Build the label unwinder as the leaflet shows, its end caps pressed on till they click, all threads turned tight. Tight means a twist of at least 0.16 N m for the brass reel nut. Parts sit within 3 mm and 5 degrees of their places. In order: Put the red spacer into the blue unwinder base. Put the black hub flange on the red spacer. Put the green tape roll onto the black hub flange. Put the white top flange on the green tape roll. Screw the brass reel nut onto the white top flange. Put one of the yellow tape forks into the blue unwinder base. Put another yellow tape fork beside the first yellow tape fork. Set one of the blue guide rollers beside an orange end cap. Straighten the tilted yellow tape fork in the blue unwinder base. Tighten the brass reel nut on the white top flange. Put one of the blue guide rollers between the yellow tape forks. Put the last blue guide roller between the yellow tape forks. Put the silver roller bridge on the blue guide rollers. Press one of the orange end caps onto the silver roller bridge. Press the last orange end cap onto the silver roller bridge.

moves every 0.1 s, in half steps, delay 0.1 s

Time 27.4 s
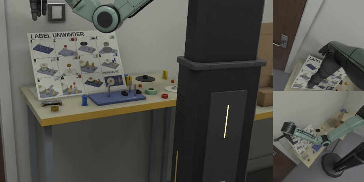C518 R397543627499600501475499597115t519487648i527625649m505626650r484626645e476539585

hold
B497500504
B489500515
B480499529
R502496489 B471499541
R501496485 B464498548
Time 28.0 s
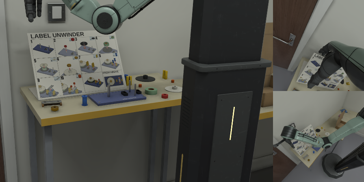C518 R395543612499600500469500595115t519487648i527625649m505626650r484626645e476539577

B461498554
B461498554
B464498549
B469499542
B477499530
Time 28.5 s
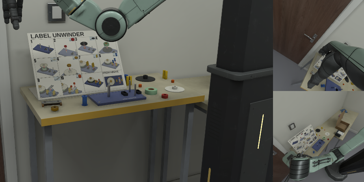C518 R396543559498600501451499587115t519487648i527625649m505626650r484626645e482539542

B487500518
R498502509
hold
R498502509
hold
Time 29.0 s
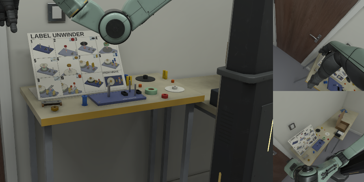C518 R397543548499600500448499585115t519487648i527625649m505626650r484626645e485539531

hold
hold
hold
hold
hold
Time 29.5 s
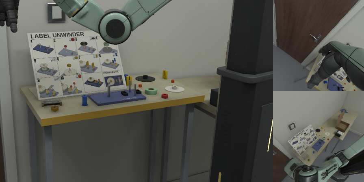C518 R397543548498600500447499585115t519487648i527625649m505626650r484626645e485539532

hold
Rm500499500
Ri498500500m500486501r500492501
Ri495500500m500449485r500462497
Ri494500499m502433456r502429468
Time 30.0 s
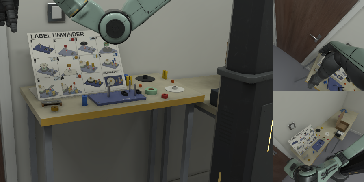C518 R397543548498600500447499585113t519487648i526625649m505614650r484619646e485539532

Ri495500499m503451448r502439444
Rm502481463r504470443
hold
Rm500499493
Rm500500495r500500497
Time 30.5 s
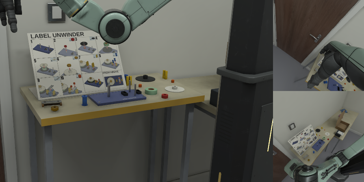C518 R397543548498600500447499585082t520487648i520625648m508552594r486549582e485539532

hold
hold
hold
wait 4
R510510508t500501500i500496501
R520522516t500504501i500489502
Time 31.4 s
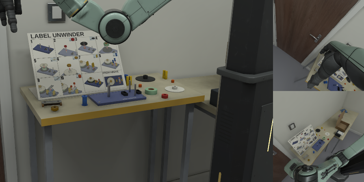C518 R398543548498600500447499585082t520487647i520625648m508552590r486549580e485539532

R533538527t500507501i500487502
R546550538t500509501i500487501
R561564549t500510500i500489500
R571572557t500510500i500490497
R578572560t500510500i500490491
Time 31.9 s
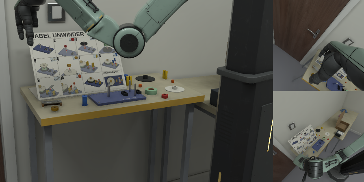C518 R410556558498600500447499585059t520500649i520604650m508552590r486549580e497550537

R582570561t500510499i501491486
R585566562t500510495i502491484
R585564562500504500500t501510487i501496492
R587562562502518501500t502511482i501496496
R590560561503530503500t500507488
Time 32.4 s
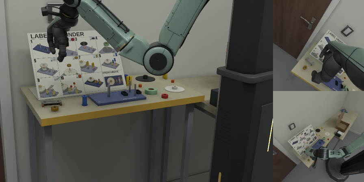C518 R433575575497600500450499586034t521517639i522590632m508552590r486549580e522565544

R592556560503540505500t500504493
R592552560504548507500t500502499i500499499
R594550558504554507500t501505499i501495498m500500497r500500497
R593548556506558507500t501500499i500501500m501500500r500499500
R591544553506560507500t500499500i500499500m500500501
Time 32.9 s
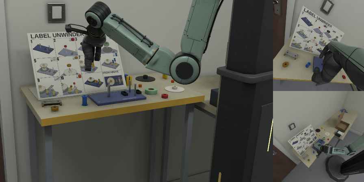C518 R458590592492600505491494599024t522526630i523585629m508552588r486549578e545572544

R588542549504562507500t500499499i499503501
R585540548504562507500
R585538548506562507500
R587536545506562507500
R588536543506562507500
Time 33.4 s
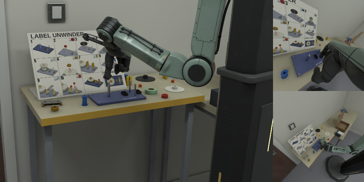C518 R483601605489598514547493588026t522525629i522588631m508552590r486548580e556573542

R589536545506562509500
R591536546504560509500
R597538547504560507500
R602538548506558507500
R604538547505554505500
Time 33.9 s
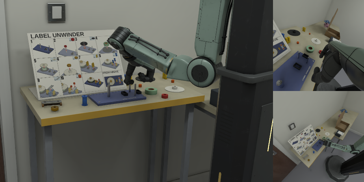C518 R509611618490597524587497548026t522525628i522588631m508552590r486548580e561574541

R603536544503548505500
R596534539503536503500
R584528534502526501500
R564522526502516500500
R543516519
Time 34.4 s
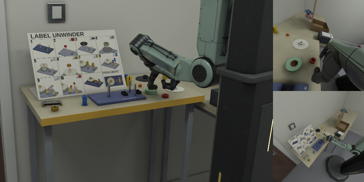C518 R535620629495596528599501515026t522525628i522588631m508552590r486548580e563574539

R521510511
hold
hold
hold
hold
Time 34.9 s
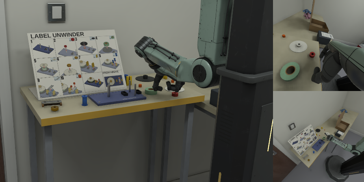C518 R539622631496596529599500514026t522525628i522588631m508552590r486548580e564574538

R507490503500504500500
R515482505500510500500
R527488512500518500500
R538500520500522500500
R534510521500520500500
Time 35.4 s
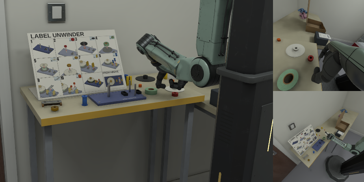C518 R543620633498596529600500505026t522525628i522588631m508552590r486548580e563574539

R523516517500514500500
R511512512
hold
hold
hold
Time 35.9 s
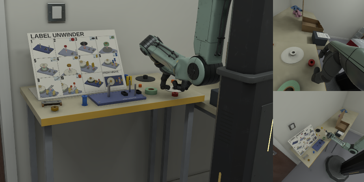C518 R548622636501596529600501496026t522525628i522588631m508552590r486548580e561574543

hold
R503508505
R505516513
R504520518
R505522519
R505524521
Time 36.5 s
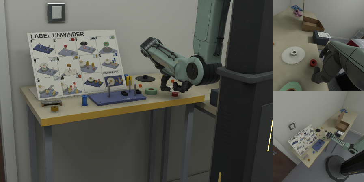C518 R549625638501596529600500496026t522525628i522588631m508552590r486548580e560574544

R505524519500502498500
R501518514
R500512510
R499506506
hold
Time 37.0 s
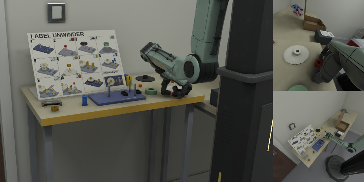C518 R549631643502596529600499496026t522525628i522588631m508552590r486548580e558573548

hold
Rt500502500i500498500
Rt500505500i500495500
hold
Rt500504500i501495500
Ri501495500
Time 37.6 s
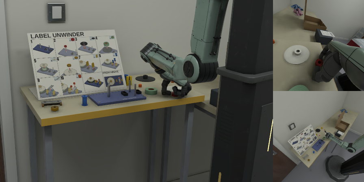C518 R549631643502596529600499496020t522529629i522584631m508552590r486548580e558573548

Ri501495500
Rt500502500i500495500
Rt500503500i500495500
Rt500499500i500499500
Rt501503499i501496498m500500499r500501499
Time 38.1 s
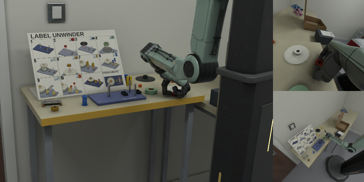C518 R549631643502596529600499496014t522532629i523578631m508552590r486548580e558573548

Rt501507497i501492496m500500496r500500496
Rt501511496i502490495
R500498500m500500496r500500496
R498488499t501510497i502488496m500500496r500500497
R493478496500498500500m500500496r500500497
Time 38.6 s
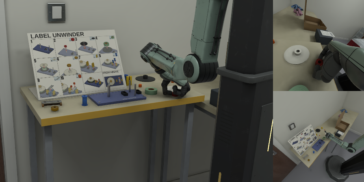C518 R549631643502596529600500496012t522533628i524577630m508552585r486548576e558573548

R475472489500494500500t501510496i502488495m500500496r500501497
R453468482500492500500m500500496r500501497
R433462477500486500500
R417454472500478500500m501501497r500501497
R409446470500472500500
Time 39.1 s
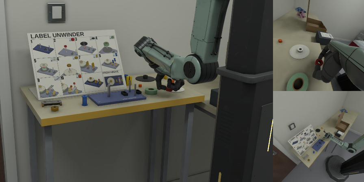C518 R540623640500596529600499503011t522534629i524577631m508552579r486549571e557573547

R406444469500466500500
R402448470499464502500m500501499r500502498
R397456471499462502500
R391468474498462500500
R389482473498464500500
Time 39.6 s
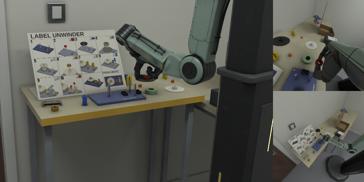C518 R513608631491595528594499533012t522534629i524577631m509554576r486552567e555573547

R389494473499466502500
R391502474499470502500
R404508475499478502500
R421510480500484502500
R443510485
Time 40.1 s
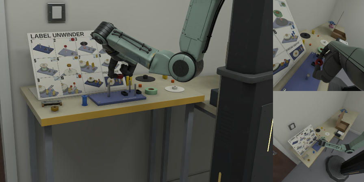C518 R484607624484596524582499558012t522534629i524577631m509554576r486552567e545572550

R461510491498496500500
R481506496
hold
hold
R502500500
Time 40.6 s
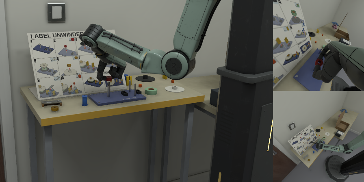C518 R474609622483596524579499561012t522534629i524577631m509554576r486552567e539571551

hold
hold
hold
R500504502
R501510504
R501514504
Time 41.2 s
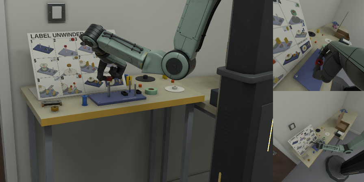C518 R475609622483596523579499561012t522534629i524577631m509554576r486552567e540571551

R500516502500500502500
R500518500
R502522500
R500534500
R500546500
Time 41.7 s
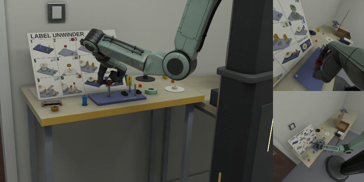C518 R475614622482596523579500561012t522534629i524577631m509554576r486552567e541571550

R500552500
R500550500
R500540500
R500526500
R500512500
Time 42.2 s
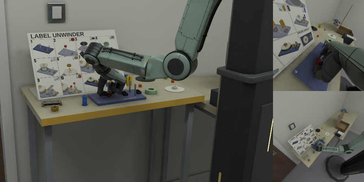C518 R475627622482596524579499561012t523534629i524576631m509554576r486552567e541571550

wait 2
Rt500505498i501494498
Rt500501500i500499500
Rt500499500i500501500
hold
Rt500498500
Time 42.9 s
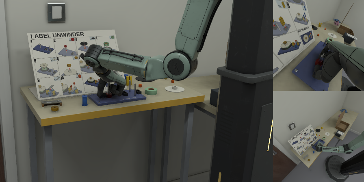C518 R475628622482596524579500561014t522533629i524578631m509554576r486552567e541571550

Rt500498500i500501500
Rt500495500i499505500m500500501r500500501
Rt500492501i499508499m500499506r500498505
Rt500495500i498508499m500498509r500499506
Ri499504500m499498509r500499506
R500492500i500499500m499500506r500499506
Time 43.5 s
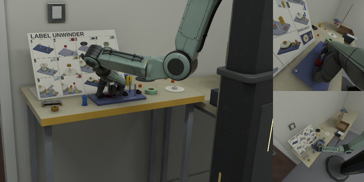C518 R475628622482596524579500561025t523525629i523586630m509553582r486550571e541571550

R500476500m500500504r500499505
R496458509t500501500i500499500r500499505
R492442527t500505499i500496499m500500499r500499501
R491436556t500501500i500499500m500500501r500499501
R494442586t500501500
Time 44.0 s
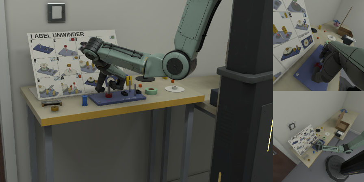C518 R474620625482596524579500561022t522527629i522585630m508552589r486549579e540571551

R512458604502500500500i500502500
R540472608i500501500
R567484599505500503500
R587494588
R597506580507500503500
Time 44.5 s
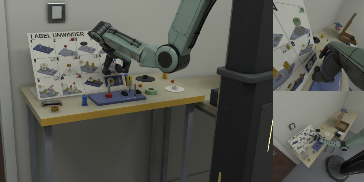C518 R481609651481595524579500562021t522528629i523585630m508552590r486548579e536568561

R600514575507500504500
R598520576507500504500
R593522579507500503500
R584528585507500503500
R572530596
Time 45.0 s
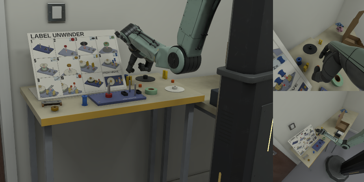C518 R507613673478593528578500562021t522528629i523585630m508552590r486548579e546570564

R556530598504502501500
R537526594
R520522577
R509516557
R502512534
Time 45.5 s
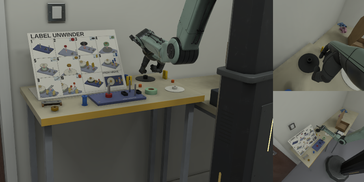C518 R520620698476593530579500562021t522528629i523585630m508552590r486548579e545564580

R499504515
hold
hold
hold
hold
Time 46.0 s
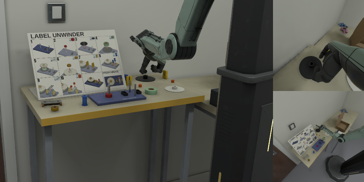C518 R520621703477592530579500562021t522528629i523585630m508552590r486548579e544562584

R493512506500500502500
R486524511
R483528516
R482528519
R486526518
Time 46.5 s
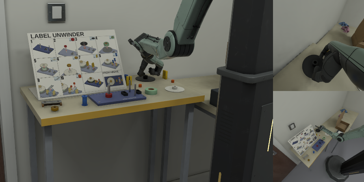C518 R517626706476592530579500562021t522528629i523585630m508552590r486548579e542560587

R489518513
R493508506
hold
hold
hold
hold
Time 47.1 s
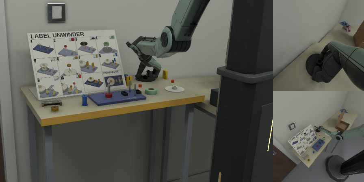C518 R515630708476592531579500562021t522528629i523585630m508552590r486548579e540557592

Rt500503500i500497500
Rt500505500i501495500
hold
Ri501495500
Ri500496500
Rt500501500i500496500
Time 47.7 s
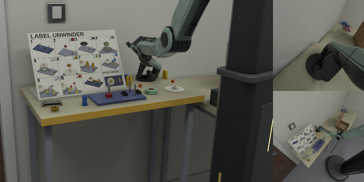C518 R515630708476592531579500562013t523533629i524578630m508552590r486548579e540557592

Rt500503500i500495500
Rt500504500
Rt500502500i500500501
Rt500504498i501496498m500500498r500500499
Rt501509496i502490495m500500496r500500497
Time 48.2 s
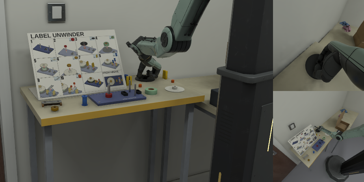C518 R515629708476592531579500562009t522535629i524575631m508552590r486548579e540557592

Rt501513494i502486493r500500496
R500494500m500500496r500500496
R499482496t502514494i503486493m500500496r500500497
R497472480t501514494m500500496r500500497
R495468454m500500496r500501497
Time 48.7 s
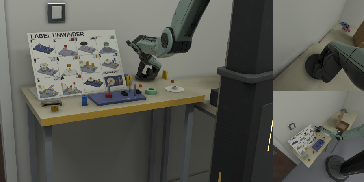C518 R515627708476592531579500562007t523537628i524574630m508552583r486548574e540558591

R492466432500498502500m500500496r500501497
R489462418500496500500m500500496r500501497
R485458411500496500500
R481456404500494500500m500501498r500501498
R478454398500492500500
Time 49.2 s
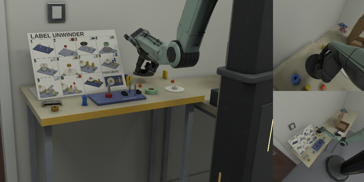C518 R512616687475592531577500563007t522537628i525574631m508552577r486550569e545567573

R471454394498492500500m500501499r500502498
R462456392498492500500
R454464392498492500500
R446474394498492500500
R437484398498492500500
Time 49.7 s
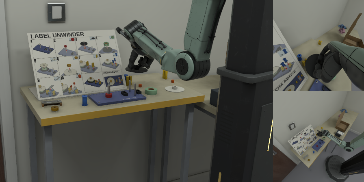C518 R502604658473592529573500569008t522537628i525574631m508554576r486552567e551572554

R428494402498492500500
R422504405498492500500
R423512409
R430516420498496500500
R439518434498496500500
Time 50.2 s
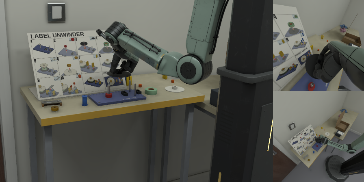C518 R483604632471592528569499572007t522537628i525574631m508554576r486552567e553573547

R456516453
R472512470
R486506485
R495502495498498500500t502513494i502485492
hold
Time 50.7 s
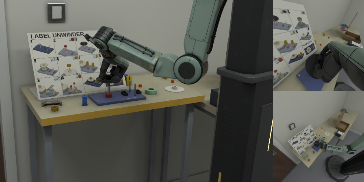C518 R474607622471592528568499573008t522537628i525574631m508554576r486552567e550573546

hold
hold
R502506500499500496500
R501510498
R501512498499498496500
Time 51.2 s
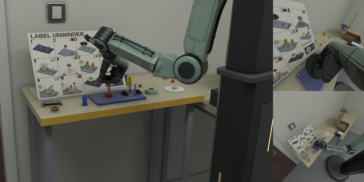C518 R474608622472592527568499574008t523537628i524574630m508554576r486552567e549573546

R502514500
R500516500500500500500
R500518500
R500526500
R500534500
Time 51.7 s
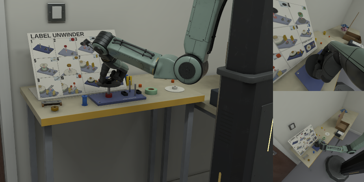C518 R474613622473593526567499574008t523537628i524574630m508554576r486552567e550573546

R500542500
R500542500
R500532498
R501522498
hold
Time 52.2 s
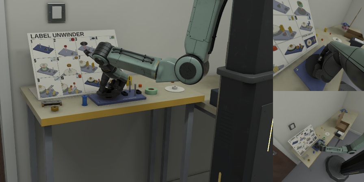C518 R474623622473593526567498574008t523537628i524574630m508554576r486552567e550573546

R500502500
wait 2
R500504500t500507498i501492497
Rt500499500i500499500
Ri500501500
Rt500499500
Rt500499500i500501500
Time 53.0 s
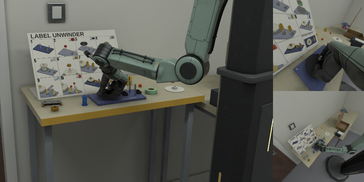C518 R474623622473593526567499574009t524535628i524575630m508554576r486552567e551573546

Rt500498500i500501500
Rt500495501i499505500m500500501r500500501
R500496500t500492501i499511500m500499506r500498505
R500484500t499490500i499511500m500500507r500499506
R502472500t497490505i498510503m500500507r500499506
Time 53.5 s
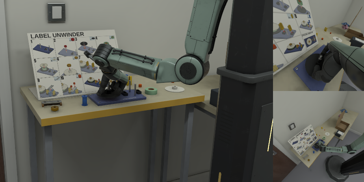C518 R474624622473593526567499574018t523530629i523581631m508553578r486551569e551573546

R515470492t496490511i497509509m500500507r500499506
R531470484t496490515i497509513m500499506r500498505
R553466481t499493512i499507512r500499504
R573460487498500499500t498498505i500504506
R592460505495500497500t498500500
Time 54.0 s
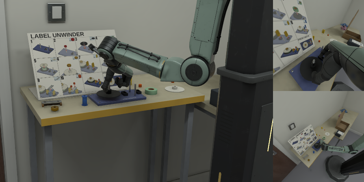C518 R481615619473593526567499574043t519513645i519598645m508552589r486549578e557574543

R599462526495500495500t500498499
R598474543497500495500t501500500
R593488556497500495500t501500500
R589504563497502495500
R582518569497502495500
